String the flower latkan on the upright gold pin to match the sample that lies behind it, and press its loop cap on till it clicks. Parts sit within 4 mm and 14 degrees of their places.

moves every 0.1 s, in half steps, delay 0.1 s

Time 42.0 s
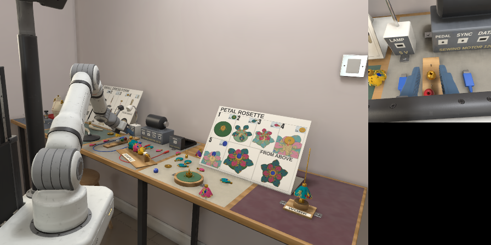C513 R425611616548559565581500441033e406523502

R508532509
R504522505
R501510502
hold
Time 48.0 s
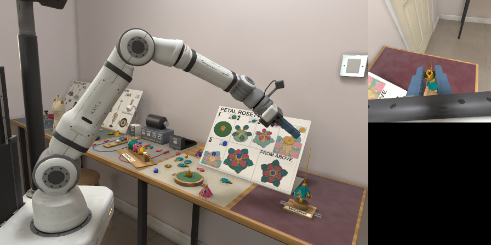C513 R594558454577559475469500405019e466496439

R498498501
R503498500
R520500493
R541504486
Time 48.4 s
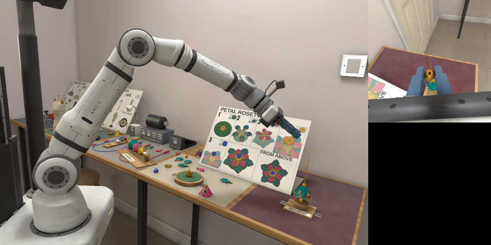C513 R595558454577559475469500405019e466496439

R548510482
R542514484
R528512489
R516512494
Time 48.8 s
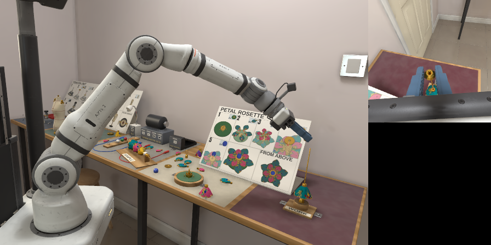C513 R603560451577559475469500405019e473500439

R506514498
R500514500
R498516501
R500518500
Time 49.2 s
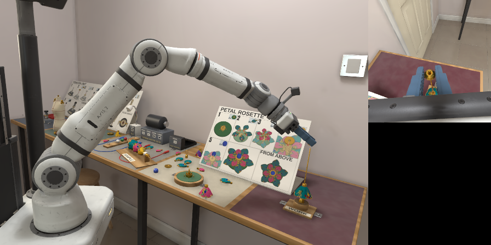C513 R605563450577559475469500405019e475502439

R500522500
R500528500
R500546500
R500564500
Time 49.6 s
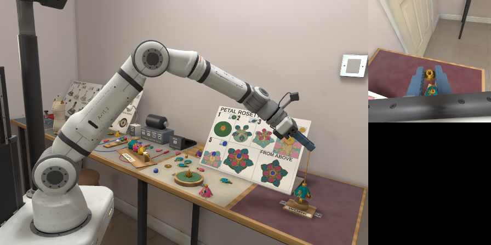C513 R605568450577559475469500405019e476503439

R500582500
R500588500
R500584500
R500572500
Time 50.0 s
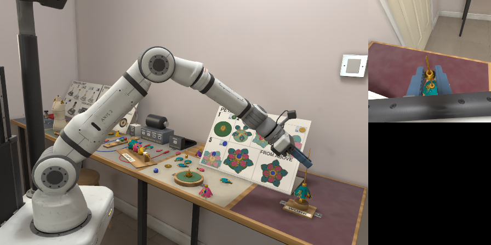C513 R605583450577559475469500405019e481507441

R500550500
R500532500500500500515
R500514500
hold
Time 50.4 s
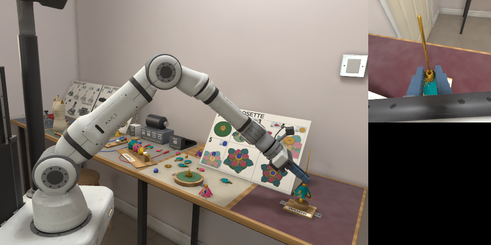C513 R606595450577559475469500405019e485511442

hold
hold
hold
hold
hold
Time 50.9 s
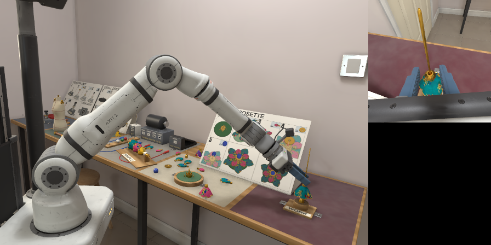C513 R606595450577559475469500405034e485512442

R483494505500500500492
R461488510
R434482518500498500500
R415484524500496500500
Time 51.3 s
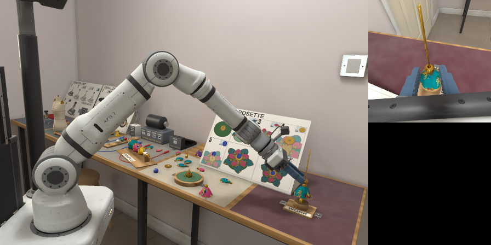C513 R601594451577559475469500405029e483509442

R399494525501494502500
R392506523501492502500
R391512521500490503500
R389512523498490501500
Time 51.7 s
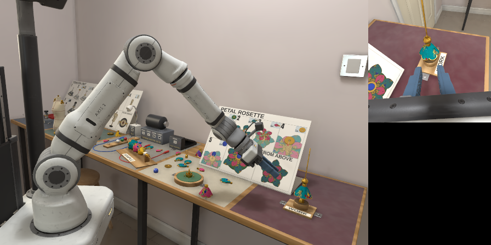C513 R580593456578559480474500403026e470499442

R388512521498490501500
R389512523501490502500
R389512523501490502500
R389512523500490503500
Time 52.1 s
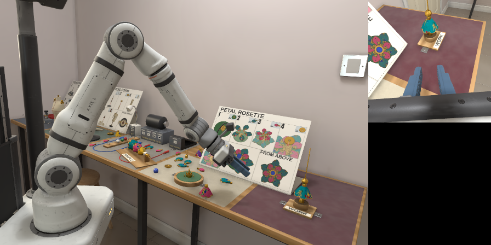C513 R556595461579559485482500402026e457492441

R389512523498490501500
R391512521498490501500
R394512522501490502500
R402512519501492502500
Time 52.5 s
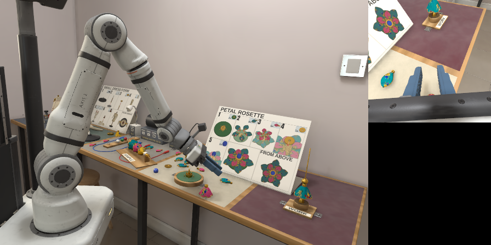C513 R533598466580559491489500401026e445487440

R437520513500494500500
R475526508498496501500
R498522504
hold
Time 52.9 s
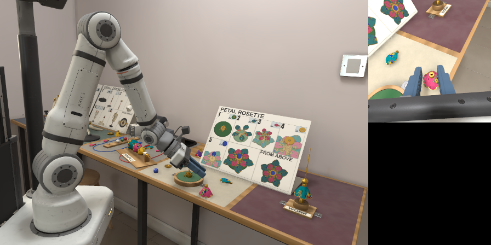C513 R522602468580560495493500400026e440486441

hold
hold
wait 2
R507510496
R514524495
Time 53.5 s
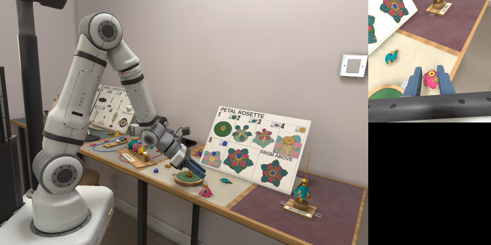C513 R522602468580560495493500400026e441486442

R519534494
R517536495
R513530497
R507522499
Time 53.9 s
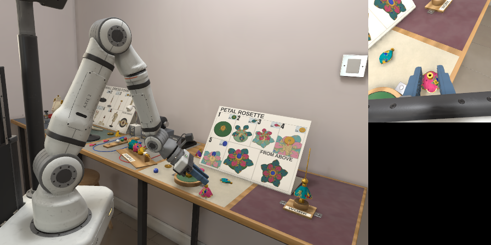C513 R526608467580560495493500400026e448489446

R501510502
hold
hold
R500500500500500500482
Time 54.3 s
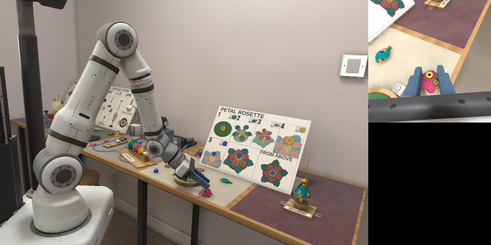C513 R527611467580560495493500400026e451491448

hold
hold
hold
hold
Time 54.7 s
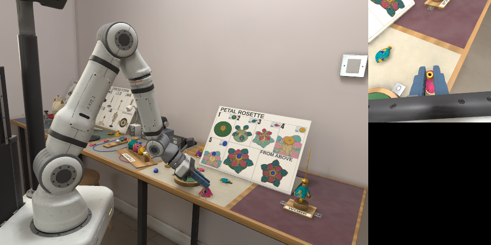C513 R527611467580560495493500400013e451491448

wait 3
R500480500
R504456499
R517432495500502500500
R536420492500504500500
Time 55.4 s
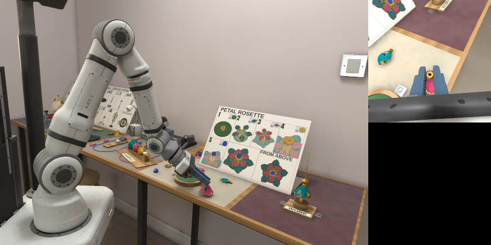C513 R527607467580560495493500400012e447489445

R560420490500506500500
R580426485502508499500
R590430484502510499500
R590430482500510500500
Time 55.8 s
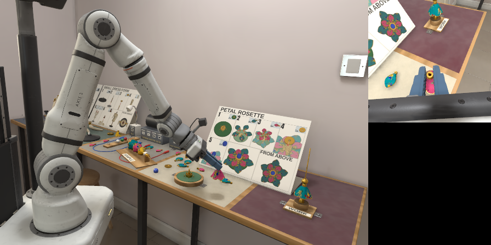C513 R538592465580560491489500401012e442485437

R590430482499510498500
R592432483499510498500
R590432484499510498500
R590432482499510498500
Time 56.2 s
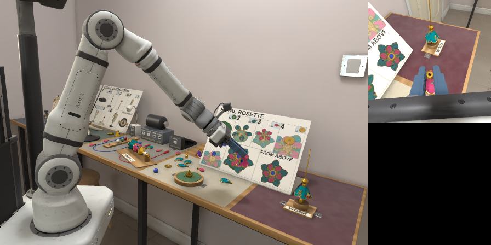C513 R557577461579560485481500402012e445486436

R590432482500510497500
R590432482502510499500
R586434483500510500500
R582438484499508498500
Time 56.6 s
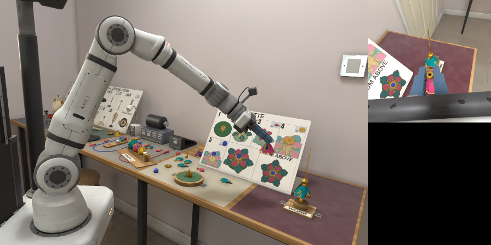C513 R576563458577560479474500403012e453489437

R564450489499506498500
R545464490499504498500
R522482494
hold
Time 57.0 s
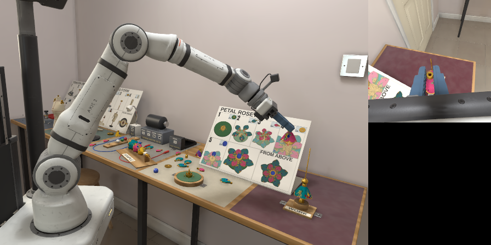C513 R590553455576560475469500405012e462493438

hold
R498498501
R504500499
R526500490
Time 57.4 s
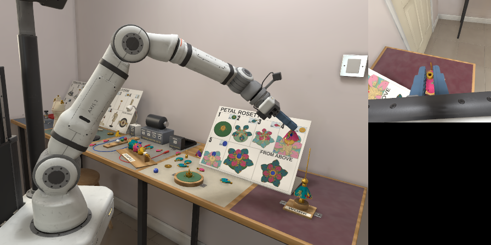C513 R591552455576560475469500405012e462494438

R551504482
R562510477
R557512480
R536512487
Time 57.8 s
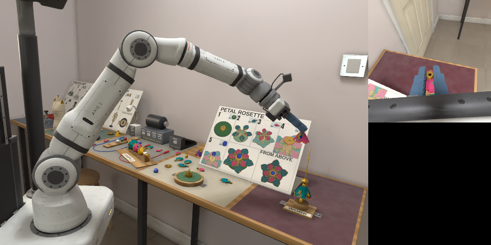C513 R600553452576560475469500405012e469498438

R517512493
R506512498
R502514499
R500518500
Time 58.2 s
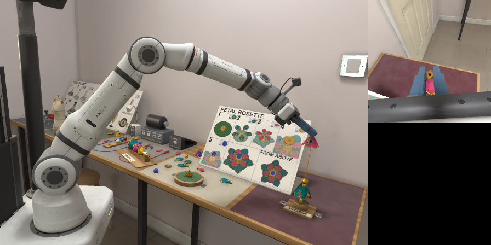C513 R605556450576560475469500405012e474501438

R500518500
R500520500
R500524500
R499538498
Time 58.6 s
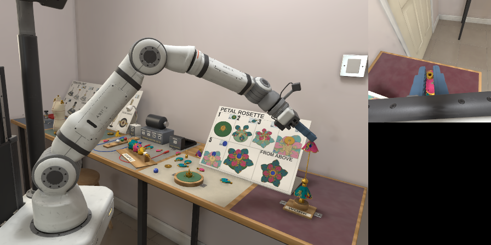C513 R605560450576560475469500405012e475502438

R500554500
R500570500
R500578500
R500574500
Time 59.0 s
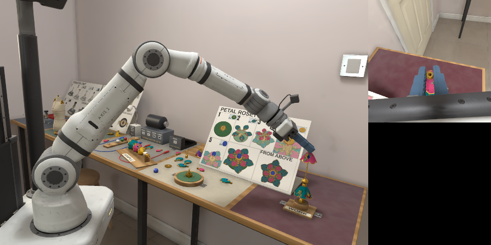C513 R605571450576560475469500405012e477504439

R500562500
R498544501501500502500
R498526501501500502515
R500512500
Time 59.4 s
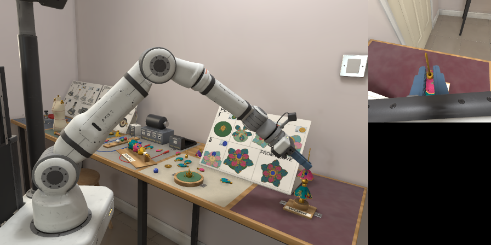C513 R605584450576560475469500405012e481507440

hold
hold
hold
hold
R483492505500500500506
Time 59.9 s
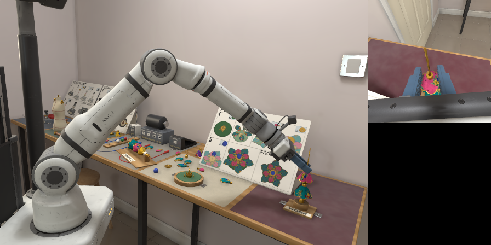C513 R605585450576560475469500405027e482508441

R462486515
R439480530500498500500
R422484545500492500500
R414490560500486500500
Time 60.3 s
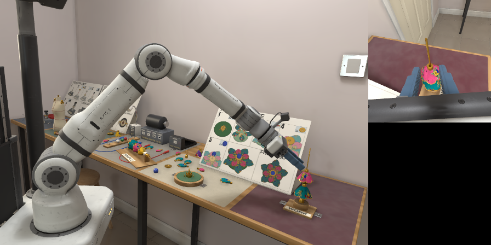C513 R598583453576560476470500405033e476504441

R413498571501484502500
R414504578500482503500
R414506578500480503500
R413504577500480503500
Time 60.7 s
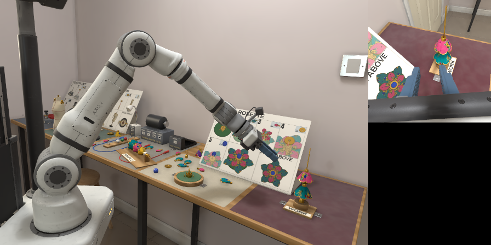C513 R581582467578560485481500402033e464496443

R413504577500480503500
R413506579500480503500
R413506579500480503500
R414504578501480502500
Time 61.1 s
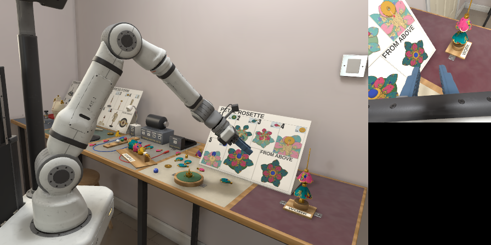C513 R562583483579561496495500400033e454491445

R413504577501480502500
R413504577500480503500
R411506578500480503500
R411504578500480503500
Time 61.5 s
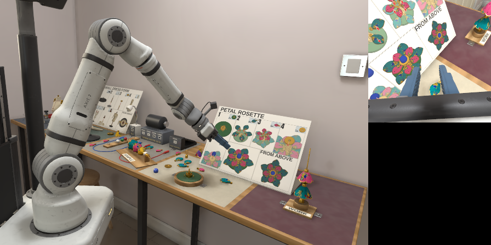C513 R544584499578562507509500400033e445489447

R413504577500480503500
R413504577500480503500
R413504577500480503500
R411504578501480502500
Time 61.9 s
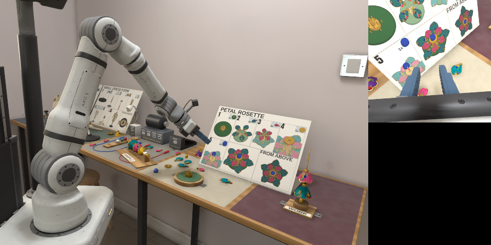C513 R525585516576563518523500403033e438487449

R411504578501480502500
R411504578500480503500
R411504578500480503500
R413504577500480503500
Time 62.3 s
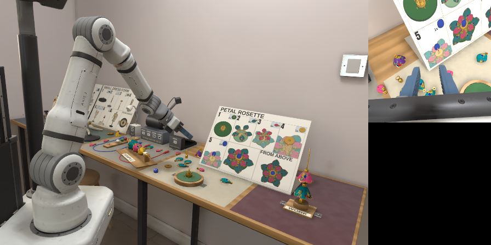C513 R507585532572564528537500407033e432487453

R413504577498480501500
R410504576498480501500
R410504576500480503500
R411504578500480503500
